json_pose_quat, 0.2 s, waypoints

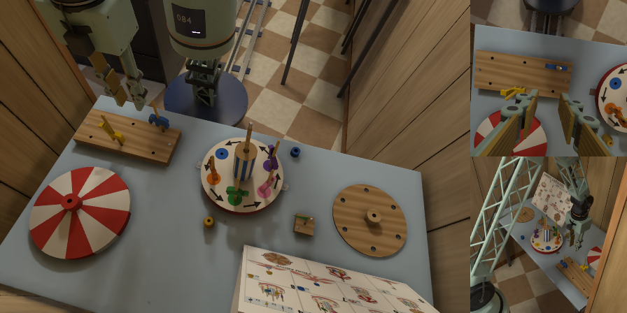R 640 45 237, -1 2 -100, 0 100 2, 37. Camera 994 367 733, -48 -8 -88, -25 97 5
{"arm": {"position": [0.640, 0.045, 0.237], "rotation": [0.004, 0.001, -1.000, -0.012], "gripper": 0.037}}

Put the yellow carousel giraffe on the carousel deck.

{"arm": {"position": [0.658, -0.006, 0.233], "rotation": [0.001, 0.001, -1.000, 0.000]}}
